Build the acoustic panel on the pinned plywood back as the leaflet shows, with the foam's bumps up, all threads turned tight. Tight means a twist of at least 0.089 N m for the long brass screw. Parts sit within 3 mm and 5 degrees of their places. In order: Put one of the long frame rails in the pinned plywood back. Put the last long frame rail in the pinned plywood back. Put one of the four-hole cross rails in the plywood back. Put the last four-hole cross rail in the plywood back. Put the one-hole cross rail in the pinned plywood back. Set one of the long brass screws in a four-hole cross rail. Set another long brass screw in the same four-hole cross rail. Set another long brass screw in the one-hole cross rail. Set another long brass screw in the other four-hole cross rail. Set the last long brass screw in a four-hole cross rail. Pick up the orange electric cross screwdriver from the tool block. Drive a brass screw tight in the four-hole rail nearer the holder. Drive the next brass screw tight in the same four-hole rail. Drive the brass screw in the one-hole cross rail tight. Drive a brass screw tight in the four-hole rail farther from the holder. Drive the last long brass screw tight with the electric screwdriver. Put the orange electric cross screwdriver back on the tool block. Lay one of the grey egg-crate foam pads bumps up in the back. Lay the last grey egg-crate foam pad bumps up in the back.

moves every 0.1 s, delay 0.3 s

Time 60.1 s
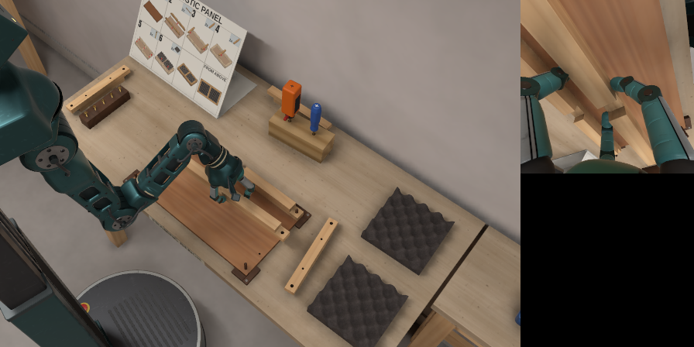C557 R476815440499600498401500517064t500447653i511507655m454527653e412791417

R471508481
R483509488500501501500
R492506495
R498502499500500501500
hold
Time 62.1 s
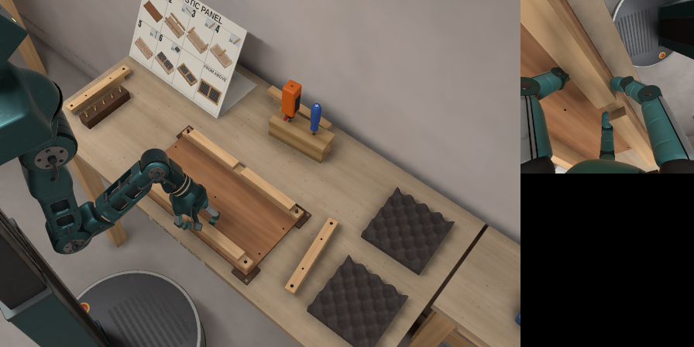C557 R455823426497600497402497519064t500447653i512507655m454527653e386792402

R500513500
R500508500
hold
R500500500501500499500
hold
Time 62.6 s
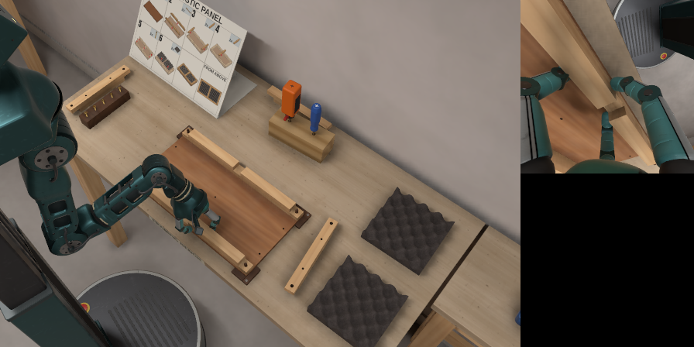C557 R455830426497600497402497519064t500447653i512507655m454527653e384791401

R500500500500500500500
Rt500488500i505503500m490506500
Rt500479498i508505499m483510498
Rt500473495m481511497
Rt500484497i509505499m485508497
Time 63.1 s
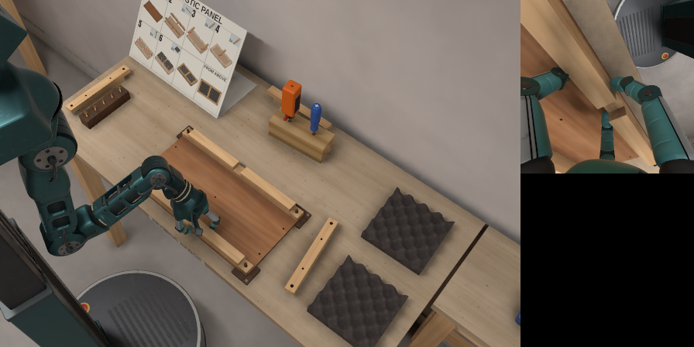C557 R455830426498600498402498519064t500447653i512507655m454527653e384791401

Rt500494500i507504499m494503500
Rt500502503m500500502
Rt500504503i502501500m503498502
hold
Rt500503501
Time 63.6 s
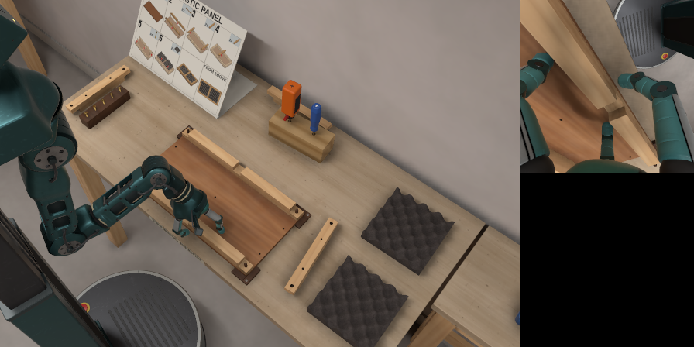C557 R455830426497600498402498519105t500421650i522513653m433539651e384791401

hold
Ri500500499
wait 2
R500492500t500511499i531518500m509495500
R501482500500500499500t500507499i535520500m506497500
R510475499500502494500
R521473498500505488500t500499500
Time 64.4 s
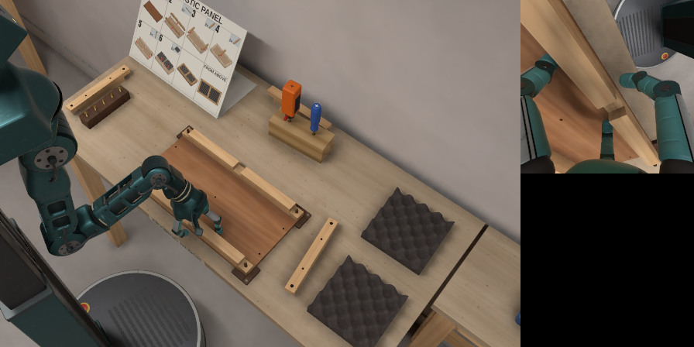C557 R455830426497600498402498519100t500426653i523513652m436537652e384791401

R533477496501507482500
R542483495502508477500
R547488494502508477500
R549491493502507480500
R550494491502506484500
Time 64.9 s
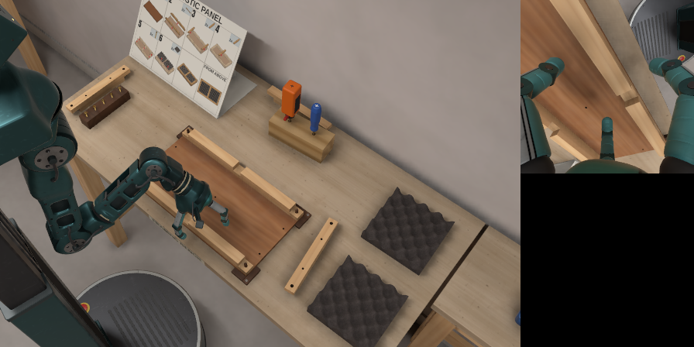C557 R464818425514599498404514525117t500433652i557533652m442533652e387792402

R551496490502505488500
R551498490502505492500
R551499490503505496500
R551500490503505502500
R552501490502505507500
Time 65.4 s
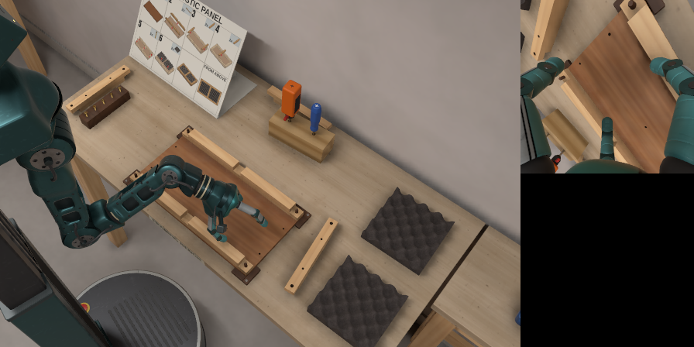C557 R492813421545589498418543538118t500433653i558533652m442533652e393792407

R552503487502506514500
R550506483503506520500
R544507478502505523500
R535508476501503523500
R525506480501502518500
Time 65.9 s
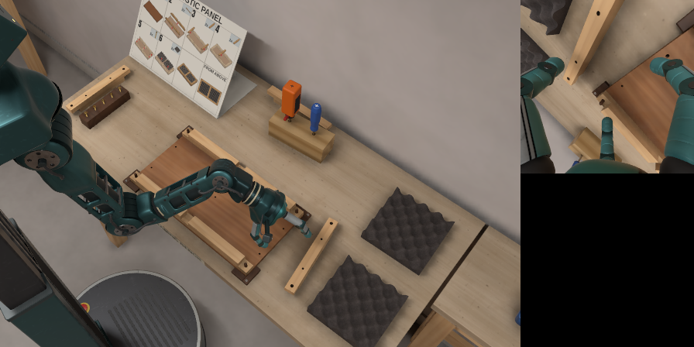C557 R517813416541591498419537546118t500433653i558533652m442533652e423789413

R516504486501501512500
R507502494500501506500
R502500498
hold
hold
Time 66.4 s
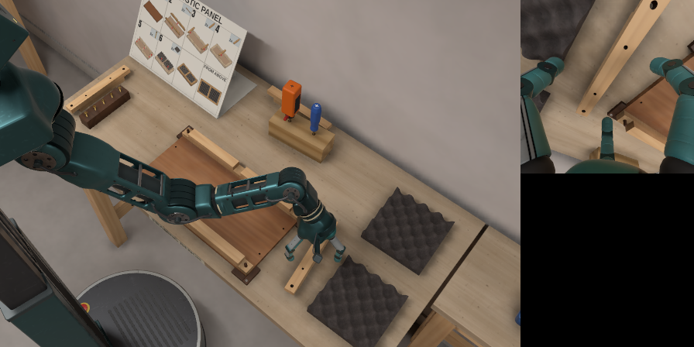C557 R536817405501600500415501553118t500433653i558533652m442533652e455771411

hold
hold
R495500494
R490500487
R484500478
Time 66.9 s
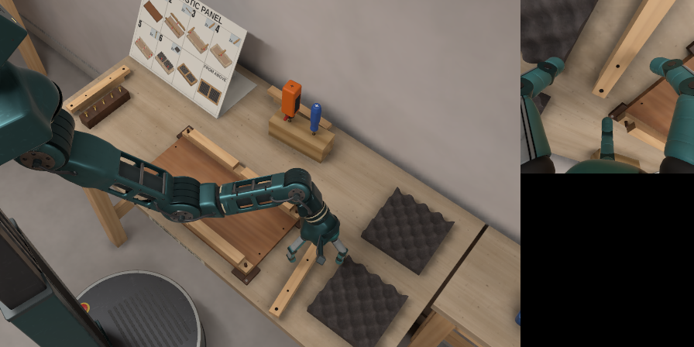C557 R536817404500600500416500554118t500433653i558533652m442533652e456770411

R481500472
R484500474
R489500482
R494500491
hold
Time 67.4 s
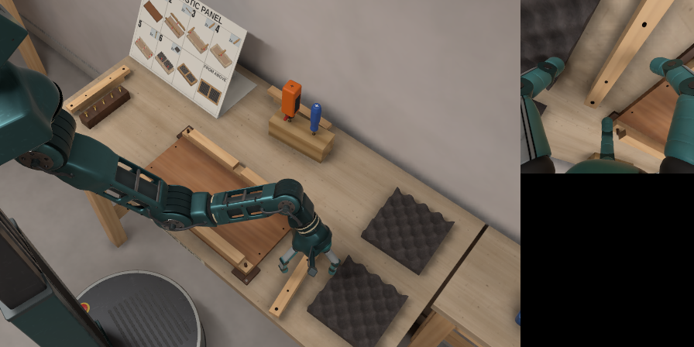C557 R531817397500600499416500554118t500433653i558533652m442533652e451774407

hold
hold
Rt500514500i502501500m498501500
Rt500529500
Rt500527500
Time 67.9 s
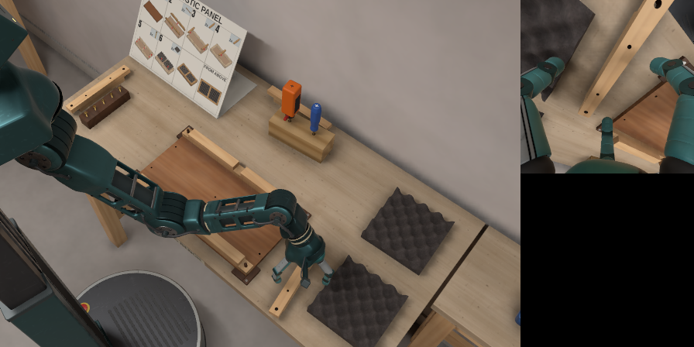C557 R527817390500600499416500554118t500433653i558533652m442533652e448776405

Rt500522500
Rt500514499
hold
Rt500504500
hold
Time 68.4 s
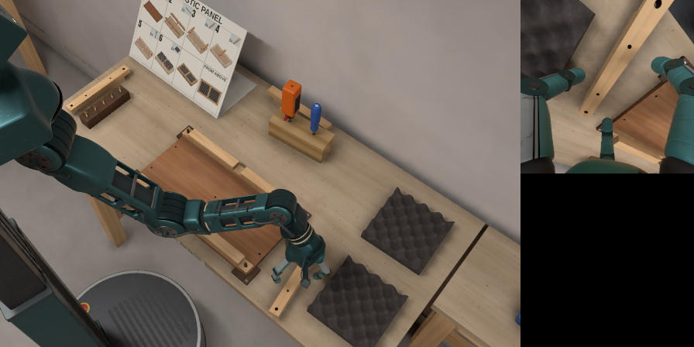C557 R527817390500600499416500554101t500462653i560534652m440534652e448776405

hold
hold
R499508498
R498517497
R498523497
R498526498
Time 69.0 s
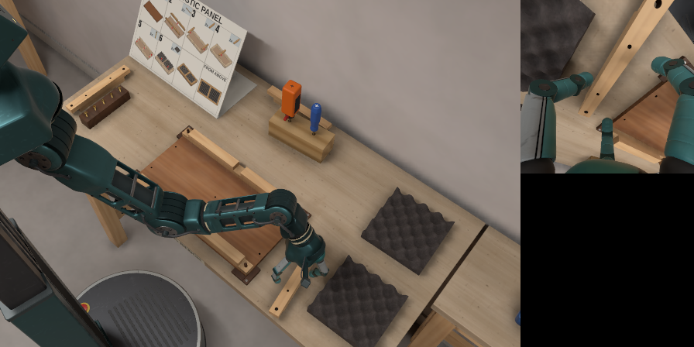C557 R527817390500600499416500554095t500470653i560534652m440534652e448776405

R499525499
R500519500
R500510500
hold
hold
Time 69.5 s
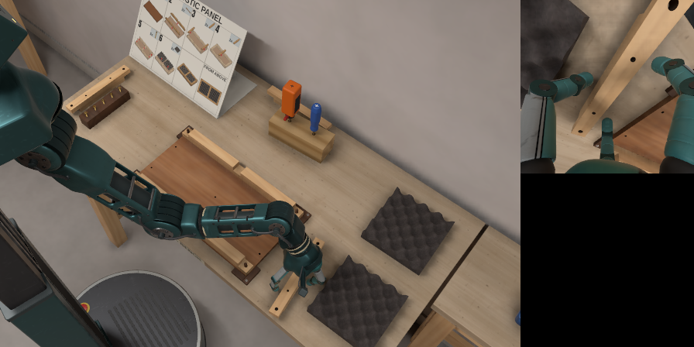C557 R526829389500600500416500554095t500470653i560534652m440534652e446778404

hold
Rt500511502i484490501m516491501
R500500500
Rt500513501i485491500m515491500
Rt500514498
hold
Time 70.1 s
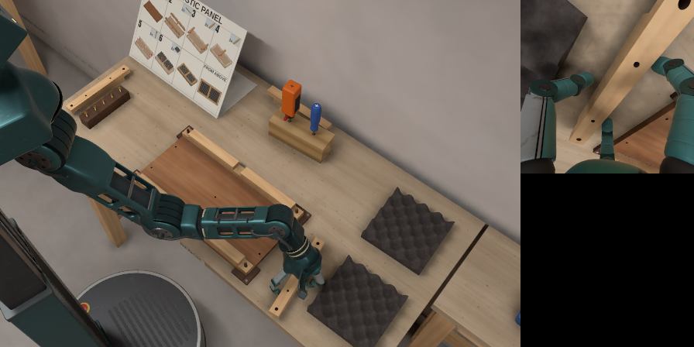C557 R526832389500600499416500554095t500471653i559534652m441534652e446778405

Rt500514495i496498499m504498499
Rt500519492i495497499m506497499
Rt500524488i493496498m508495498
Rt500526486i491495498m510494498
Rt500527484i489493499m512493498
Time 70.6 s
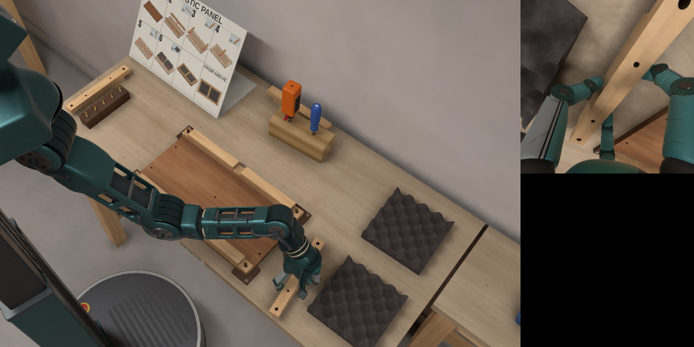C557 R526832389500600499416500554061t500485655i544525653m456525653e446778404

Rt500529482i487492499m514492498
hold
R500498500
R500490500
R499481501
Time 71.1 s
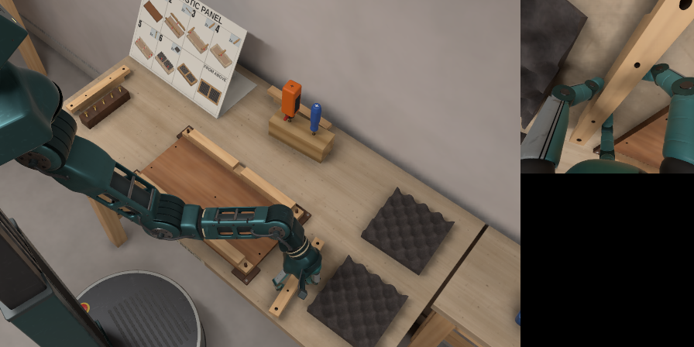C557 R526832389500600499416500554060t500487655i544525652m456525652e446778405

R496473507500501500500
R491471515500503500500
R482480529500505499500
R474491542500507499500
R472501545499507499500
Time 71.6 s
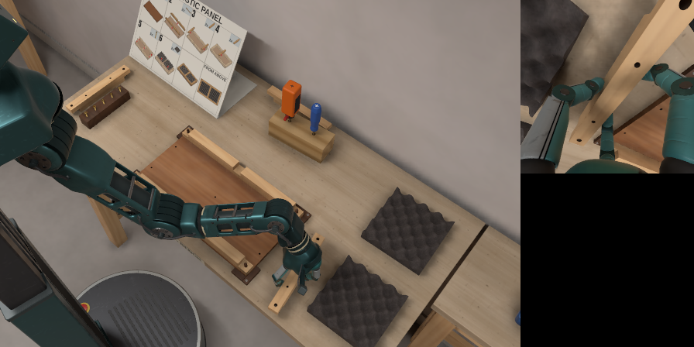C557 R525825390500600499416500554060t500487654i544525652m456525652e445778405

R475506542498507499500
R481508532499505500500
R488508520500503501500
R494506509
hold
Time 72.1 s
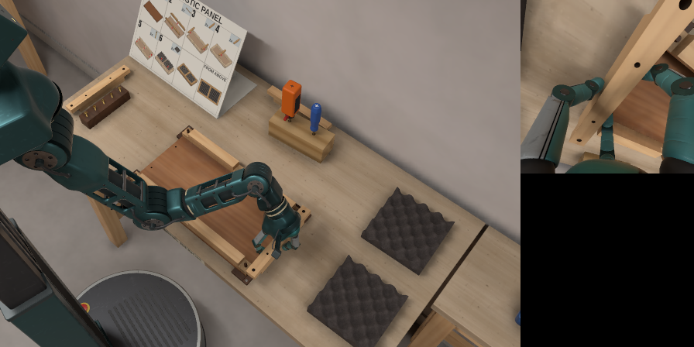C557 R514820408503600498422503563060t500487654i544525652m456525652e436784414

hold
hold
R500501500
R500503500501500501500
R500503500
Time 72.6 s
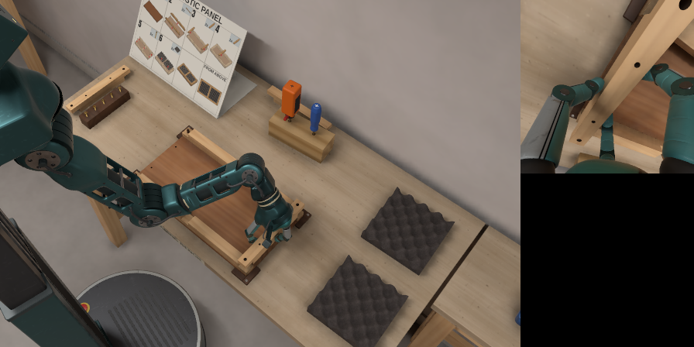C557 R510823416502600497425503566060t500487654i544525652m456525652e433785416

R501502499
R500503499
R500504500
R499504500
R500503500
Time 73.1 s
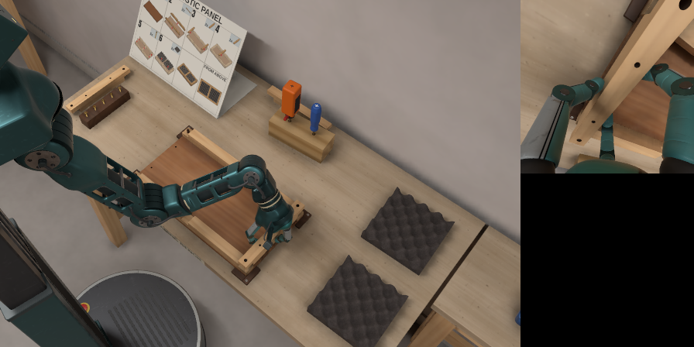C557 R510824416501600498425502566060t500487654i544525652m456525652e434784416

R500502500
hold
hold
hold
R500505500
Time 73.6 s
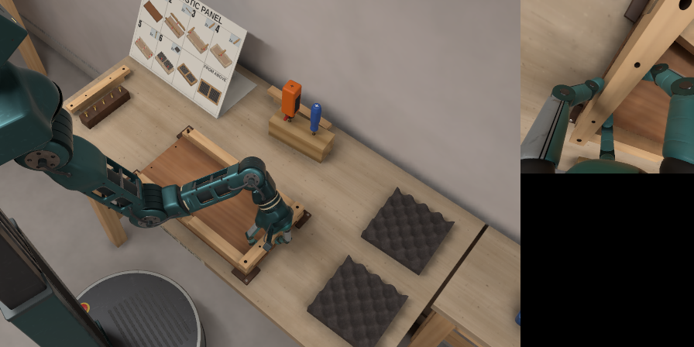C557 R510826416501600498425502566060t500487654i544525652m456525652e433785416

R500510500
R500507500
R500502500
hold
hold
Rt500490498i515509500m485509500
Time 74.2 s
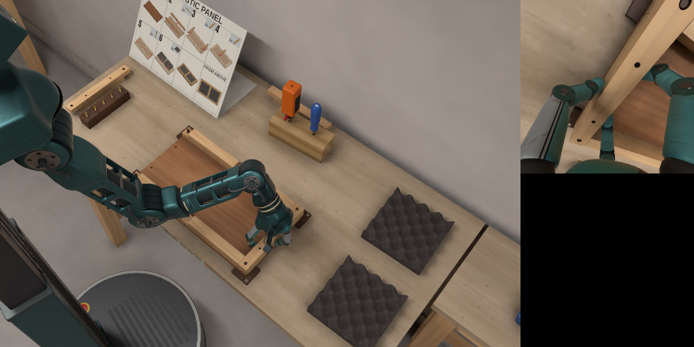C557 R510829416501600498425502566060t500487654i544525652m456525652e433785416

Ri519511498m481511498
Rt500490497i519511498m481511498
Rt500488498i515509498m485509498
Rt500489500i503502500m497502500
Rt500493501i498499501m502499501
Rt500498502i495497502m505497502
Rt500501501i496498501
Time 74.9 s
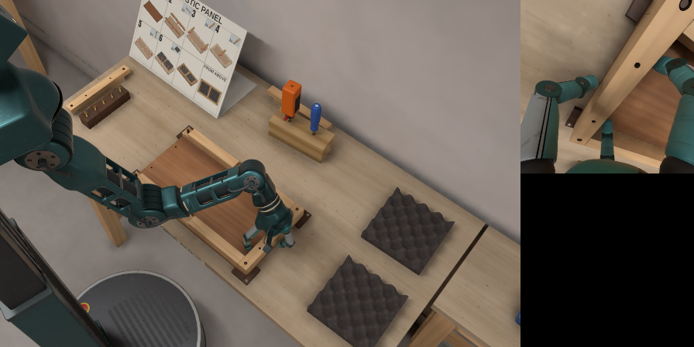C557 R510829416501600498425502566096t500476651i563536651m437536651e433785416

hold
Rt500501500
Rt500501500
hold
R500499500
R500491500
R499480501
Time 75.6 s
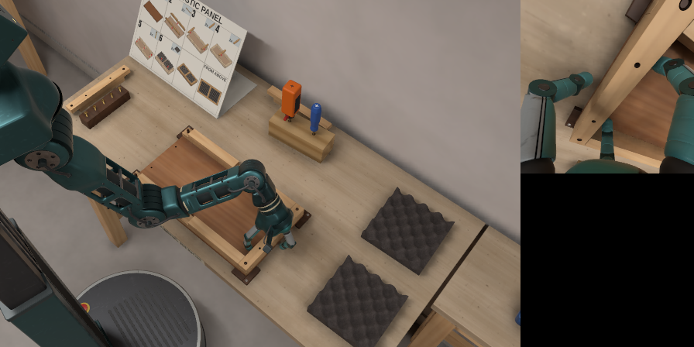C557 R510829416501600498425502566096t500470653i560535652m440535653e433785416

R492471507503504497500
R484467515506508494500
R472475524511513491500
R463487532516518489500
R458495537519520490500
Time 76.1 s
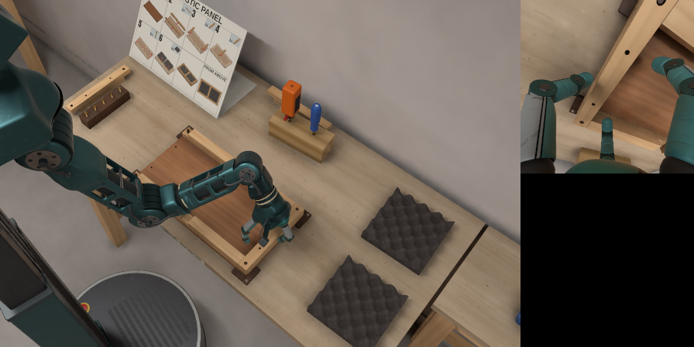C557 R509821417503600500426502568096t500470653i560535652m440535653e433785416

R458499538520520491500
R459501537522519493500
R459502537523517496500
R459501537523516499500
R459501538523515501500
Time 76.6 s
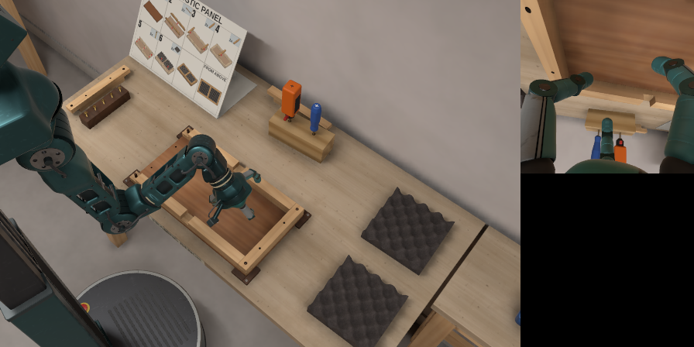C557 R488813437529592526454489588096t500471653i560535652m440535653e414791415

R460501538523514504500
R459501538524513506500
R459501537523512509500
R459501537522511513500
R459501537521510517500
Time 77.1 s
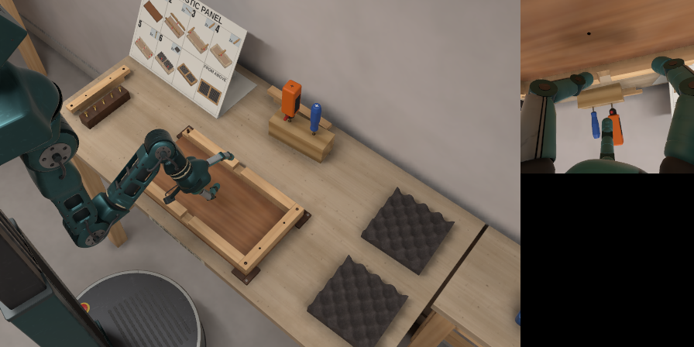C557 R467813458541575552480452585096t500471653i560535652m440535653e396793407

R459501536520510520500
R459501535517510523500
R459501533515509525500
R460501531513509527500
R460499529511508528500
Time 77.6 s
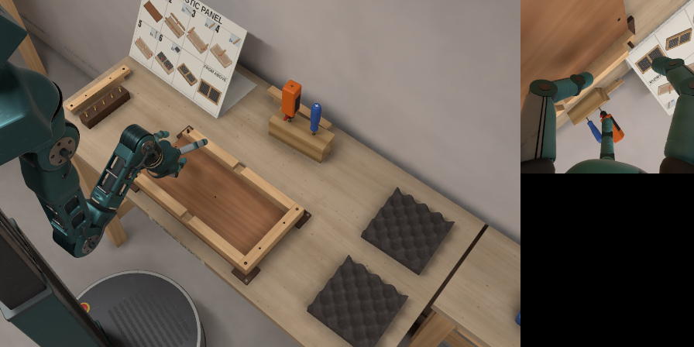C557 R445813478536562570515422561096t500471653i560535652m440535653e392792401

R460496526509508529500
R458493521506509529500
R455487511501509529500
R453482502497509529500
R453483497494509527500
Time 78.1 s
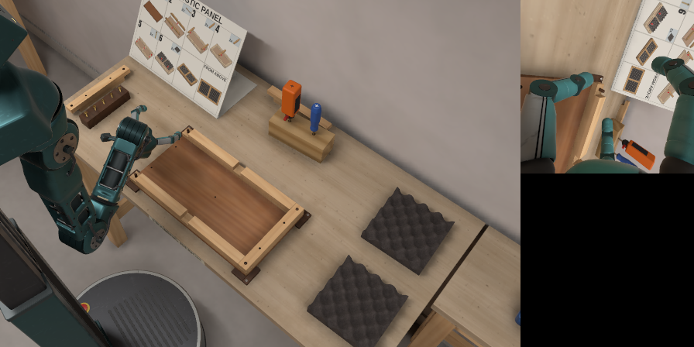C557 R422811494519560578562431538096t500471653i560535652m440535653e395792403

R456488495492509525500
R466493495493507520500
R476497496495505514500
R487500498
hold
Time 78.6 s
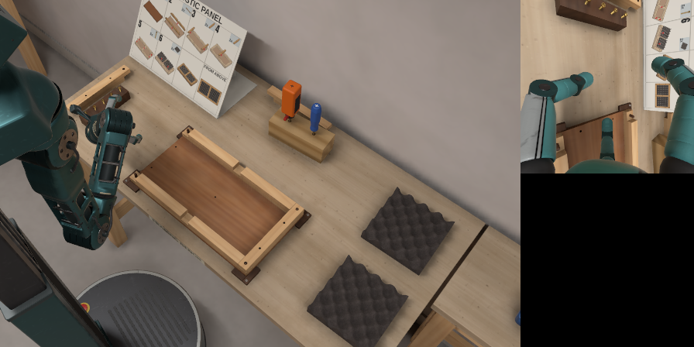C557 R398804494501571570592472528096t500471653i560535652m440535653e397792405

R500500500500500501500
hold
B501500500
B508500499
B522500497
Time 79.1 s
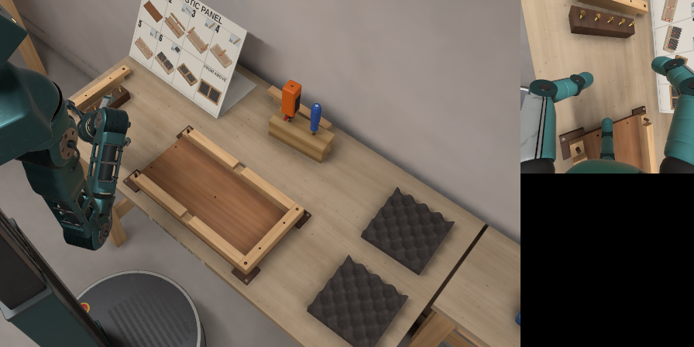C557 R393804493496573568595481525096t500471653i560535652m440535653e397792404

B537500495
B549500493
B555500492
B556499491
B552499492
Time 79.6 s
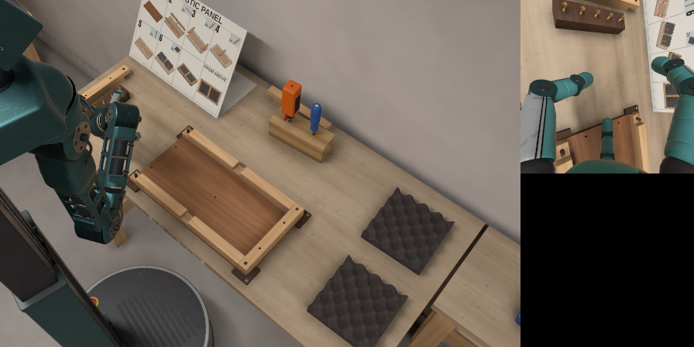C557 R402803499497573568595481524096t500471653i560535652m440535653e404792409

B543500495
B531500497
B515500498
hold
hold
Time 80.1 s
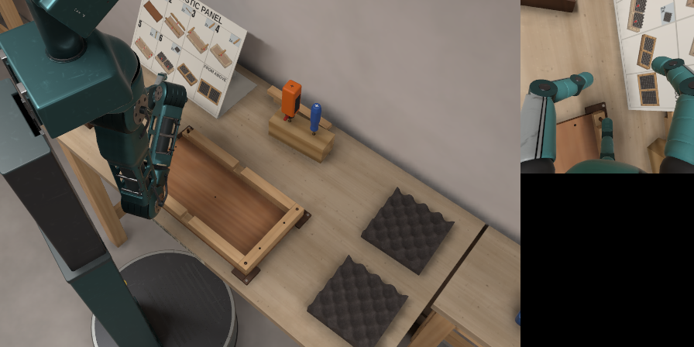C557 R429804515498573568596482522096t500471653i560535652m440535653e427792425

hold
hold
hold
hold
hold
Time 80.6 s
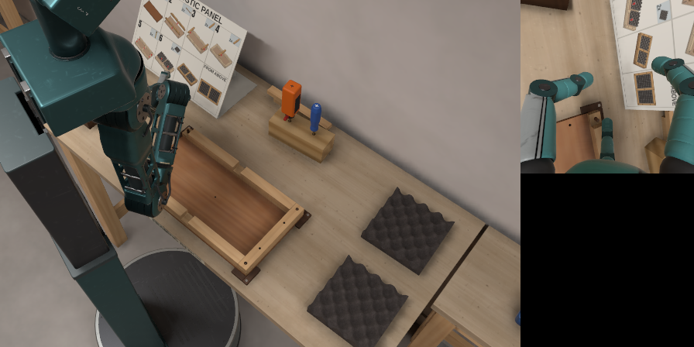C557 R430803516499573568596481522096t500471653i560535652m440535653e430792427

hold
hold
R494500506498503503500
R487502513497506506500
R478503521495509510500
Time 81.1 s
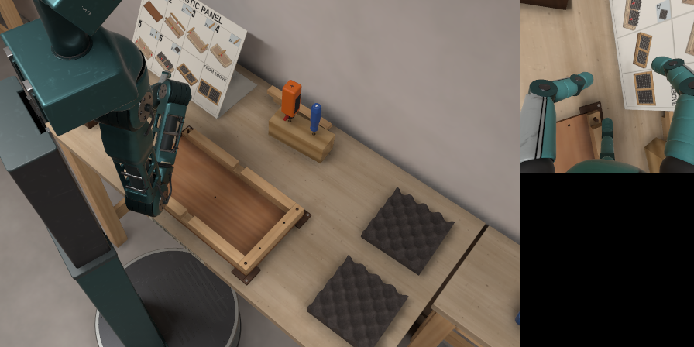C557 R430804516499573568596481522096t500471653i560535652m440535653e430792427

R470505528492512513500
R465506532491515515500
R463508533490518516500
R463507534489519515500
R464506534488520514500
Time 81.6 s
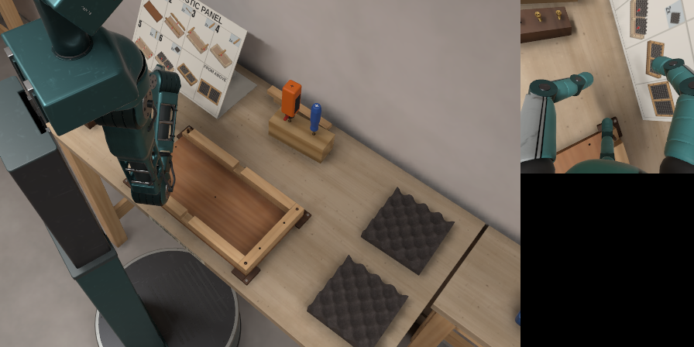C557 R419806526497580560600499506096t500471653i560535652m440535653e432793434

R464505534486520512500
R462505534483519509500
R460507533480516505500
R458508530479515502500
R458510522480516500500
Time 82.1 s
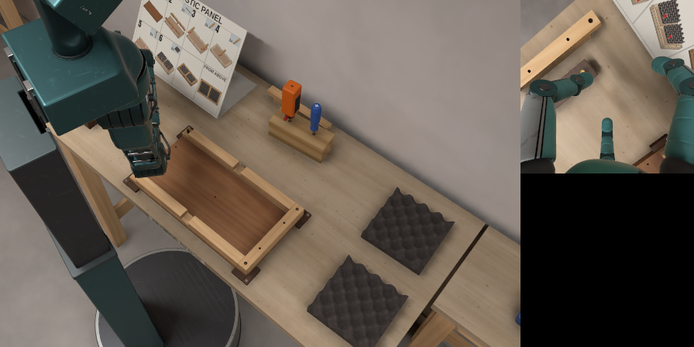C557 R399810544495591541592520467096t500471653i560535652m440535653e429790453

R461512513482515500500
R469511507487512500500
R479507504492509499500
R491503502496505499500
R498501500
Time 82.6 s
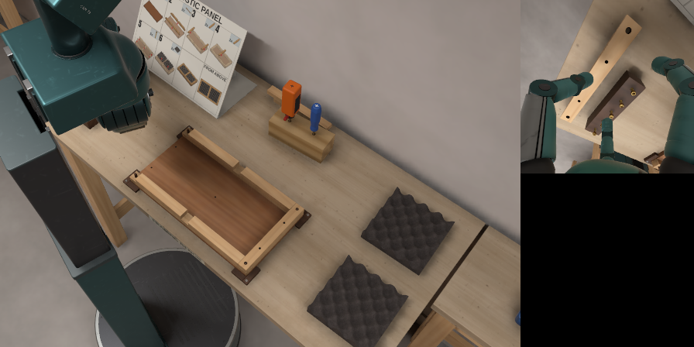C557 R377816555499600506578504438096t500471653i560535652m440535653e415776479

hold
hold
R500508501
R500517502
R500523501
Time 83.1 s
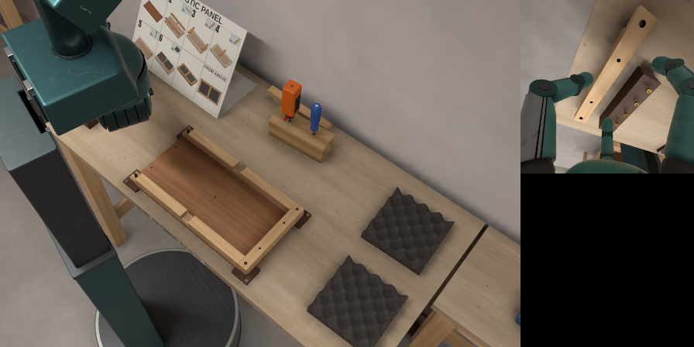C557 R373817556500600500574500433096t500471653i560535652m440535653e411771484

R500526501
R500524500
R500519500
R500510500
hold
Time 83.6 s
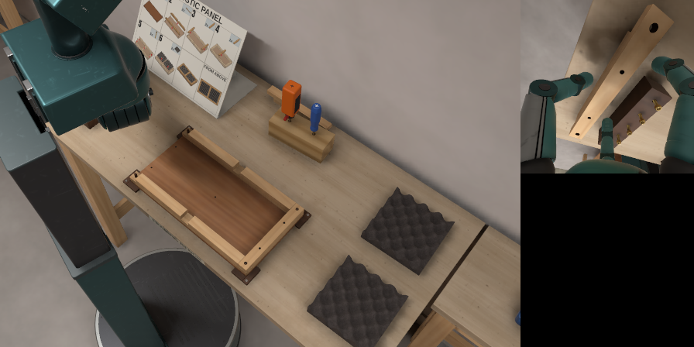C557 R373828556501600500574500433096t500471653i560535652m440535653e411772483

hold
Rt500510500i490494500m509495500
Rt500511502i484491501m516491501
Rt500512502i484491501m515491501
Rt500514499i490494500m511493500
hold
